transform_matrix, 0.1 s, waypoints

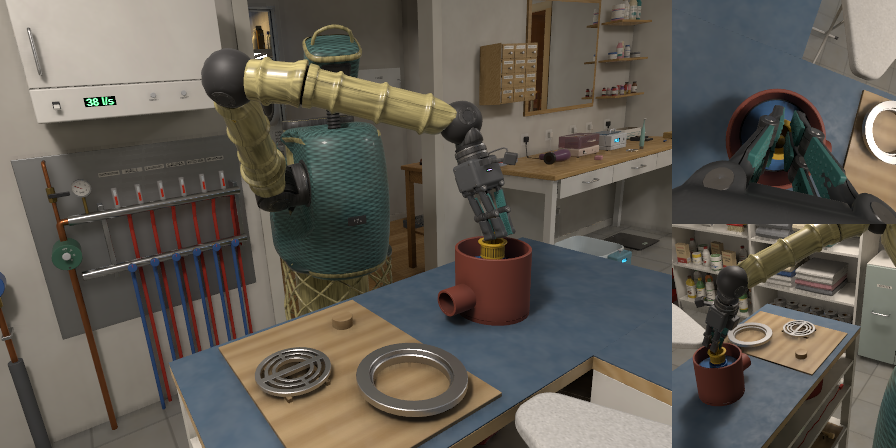R 730 103 181, 39 11 -92, 27 -96 0, 12. Camera 1431 -457 465, -92 29 -28, 32 94 -8
matrix: 0.881 0.274 0.387 0.730 0.250 -0.962 0.113 0.103 0.403 -0.003 -0.915 0.181; gripper: 0.012

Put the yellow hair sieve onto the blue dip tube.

matrix: 0.880 0.275 0.387 0.729 0.250 -0.962 0.113 0.103 0.403 -0.003 -0.915 0.173; gripper: 0.000
